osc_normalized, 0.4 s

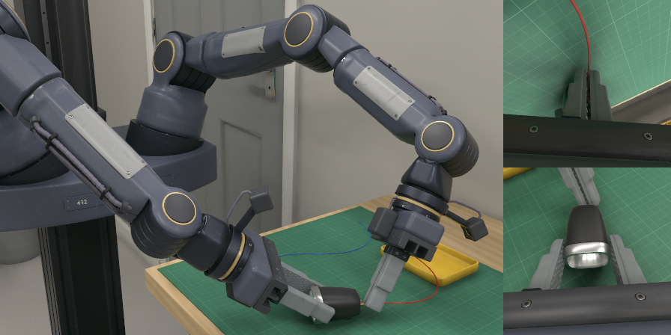R 651 72 26, 39 74 -54, 89 -47 0, 44. L 688 136 24, 6 -57 -82, 82 -44 36, 1. Camera 1141 -358 442, -78 52 -34, 56 83 0

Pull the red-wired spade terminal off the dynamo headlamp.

[0.000, -0.010, 0.006, 0.000, 0.000, 0.000, 0.38, 0.015, 0.028, 0.000, 0.000, 0.000, 0.000, 1.00]
